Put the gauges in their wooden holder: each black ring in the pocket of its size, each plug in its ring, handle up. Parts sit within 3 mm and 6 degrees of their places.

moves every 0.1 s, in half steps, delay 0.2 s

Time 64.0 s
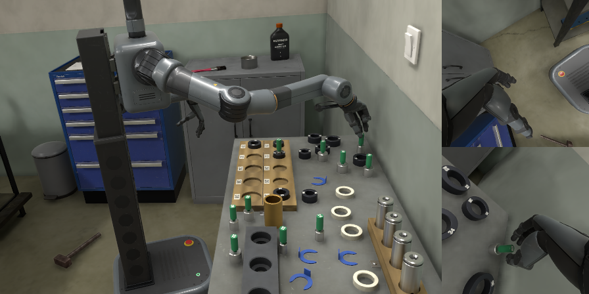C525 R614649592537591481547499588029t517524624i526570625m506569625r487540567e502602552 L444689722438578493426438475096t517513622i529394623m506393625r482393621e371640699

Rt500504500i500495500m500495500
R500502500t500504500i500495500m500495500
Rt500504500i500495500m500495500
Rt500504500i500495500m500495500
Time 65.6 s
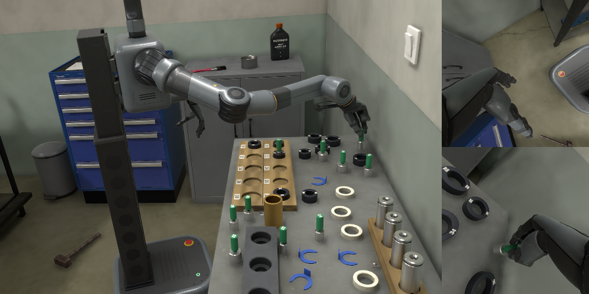C525 R612646591536591480550499587009t517533623i525559625m506558625r487540561e501601549 L445689723438578493426438475096t517513622i529394623m506393625r482393621e371640699

R445456451500536500500
R447472451502538500500i499487495r500501499
R447484451500538500500
R447492451500536500500
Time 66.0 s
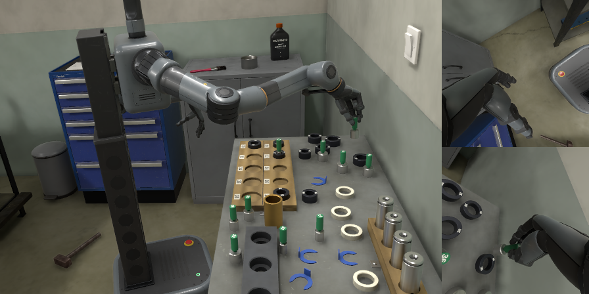C525 R602632582532591472568499574009t517533623i525559625m506558624r487541558e493597536 L444689722438578493426438475096t517513622i529394623m506393625r482393621e371640699

R447500451500536500500r500501499
R447502451500536500500
R447504451500538500500
R447504451500538500500
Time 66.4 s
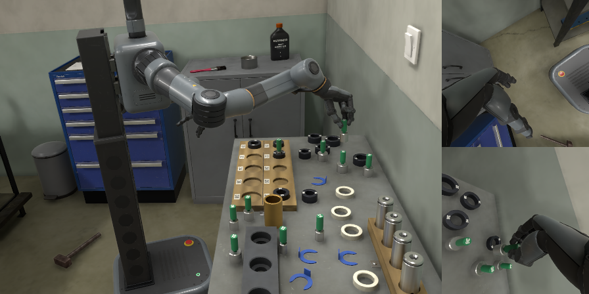C525 R590630571523591465585498552009t517533623i525559625m506558624r487542557e483595526 L445689722438578493426438475096t517513622i529394623m506393625r482393621e371640699

R447504451500536500500
R446502449500536500500e464472475
R446502449500536500500
R447504451498536500500
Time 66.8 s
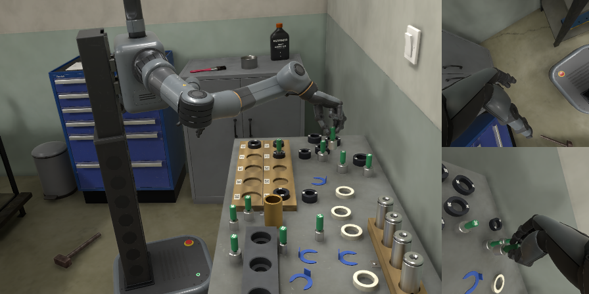C525 R578632560514591460596497527009t517533623i525559625m506558624r486543556e474592520 L445689722438578493426438475096t517513622i529394623m506393625r482393621e371640699

R446504449498538500500
R446502449500538500500
R446504449500536500500
R446504449498536502500
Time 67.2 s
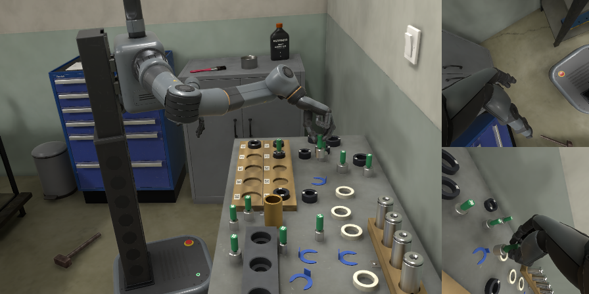C525 R566633548503591458600497499009t517533623i525559625m506558624r486543556e467586515 L444689722438578493426438475096t517513622i529394623m506393625r482393621e371641699

R446504449498538502500e475468491
R444504449498538500500e470474490
R444508449498536500500e469490492
R446510447500536500500e468508490 Le500500500
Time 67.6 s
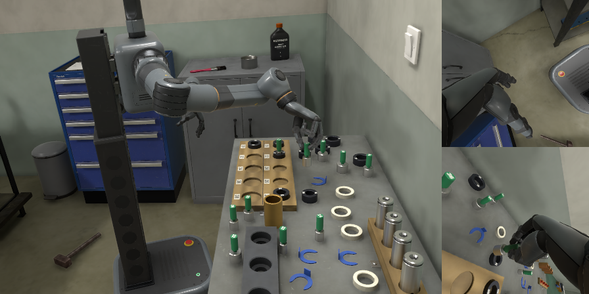C525 R554634537491591459596497472009t517533623i525559625m506558624r486543556e460579512 L444689722438578493426438475096t517513622i529394623m506393625r482393621e371640699

R448514447500536500500e470516490
R449518451498534500500
R456520460498528502500
R465522468498524502500
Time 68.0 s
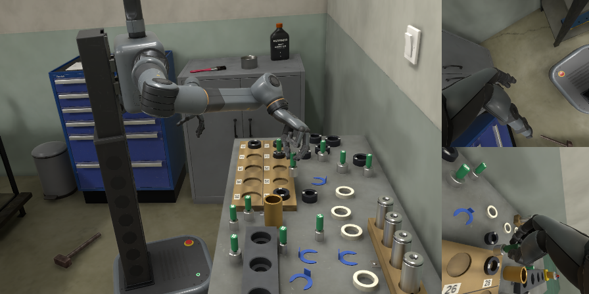C525 R542636526481591463585496447009t517533623i525559625m506558624r486543556e453580510 L444689722438578493426438475096t517513622i529394623m506393625r482393621e371641699

R479520481498516500500
R488518489500508500500
hold
R500502500
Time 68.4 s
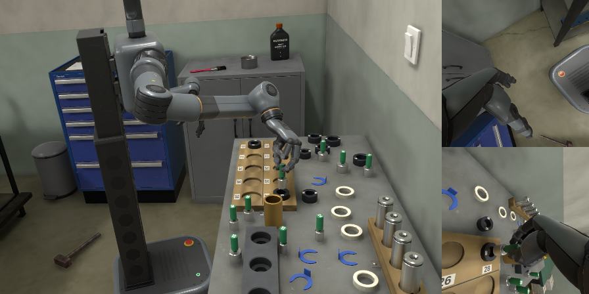C525 R535641519474590466574496433009t517533623i525559625m506558624r486543556e448583509 L444689722438578493426438475096t517513622i529394623m506393625r482393621e371640699

hold
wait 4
R498498502
hold
hold
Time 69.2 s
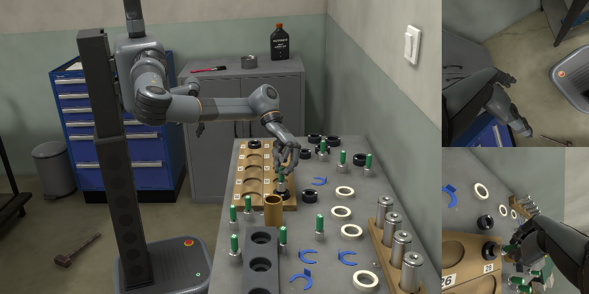C525 R534642519474591467573496432009t517533623i525559625m506558624r486543556e448584509 L444689722438578493426438475096t517513622i529394623m506393625r482393621e371640699

R500498500
hold
R500500502500500498500
R499504504501500494500
R497508505501500494500
R496510503
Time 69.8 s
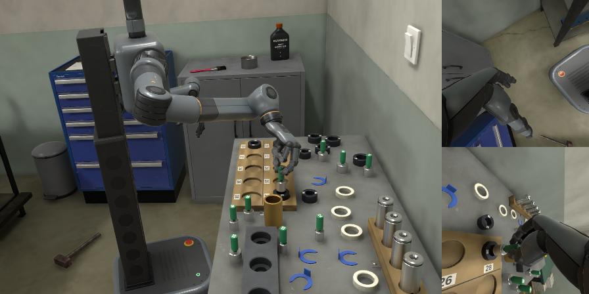C525 R534642519474591467573496432009t517533623i525559625m506558624r486543556e448584509 L445689722438578493426438475096t517513622i529394623m506393625r482393621e371640699

R498514500
R500518500
R500520502
R500522500e506500501
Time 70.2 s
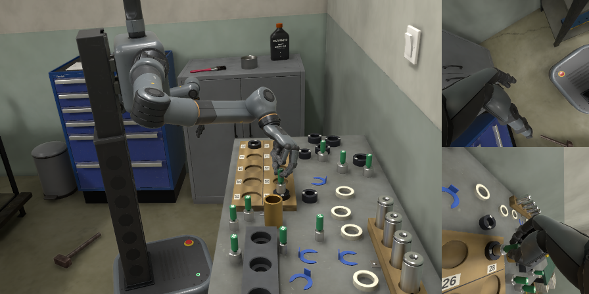C525 R534645519477591467573494432009t517533623i525559625m506558624r486543556e447585509 L444689722438578493426438475096t517513622i529394623m506393625r482393621e371640699

R500526498e502498500
R498530498e506500501
R498526500e504506501
R500520500e498510500
